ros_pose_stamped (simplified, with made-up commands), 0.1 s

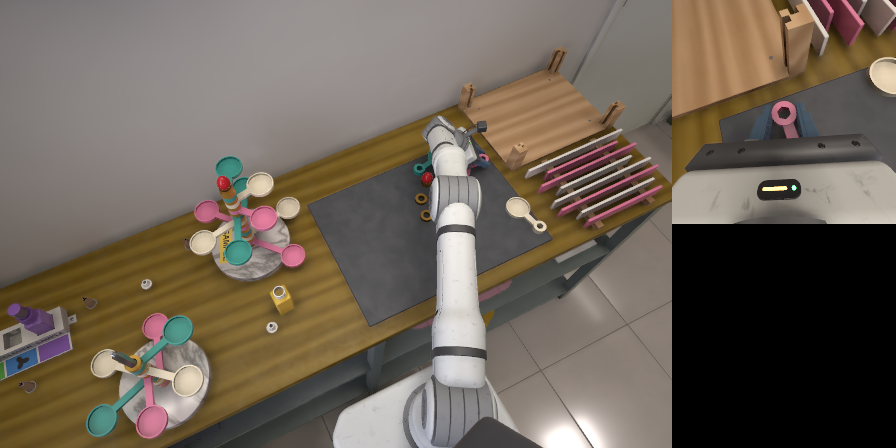R 649 -511 36, -19 -68 -70, -96 27 0, 33. Base. Camera 33 199 1193, 46 -17 -87, -42 -91 -5
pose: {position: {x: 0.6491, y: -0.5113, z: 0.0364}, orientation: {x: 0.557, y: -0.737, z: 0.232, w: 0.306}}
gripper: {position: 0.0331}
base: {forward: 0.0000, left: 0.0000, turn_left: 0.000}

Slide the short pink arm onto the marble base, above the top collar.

pose: {position: {x: 0.6454, y: -0.4960, z: 0.0742}, orientation: {x: 0.549, y: -0.744, z: 0.224, w: 0.308}}
gripper: {position: 0.0282}
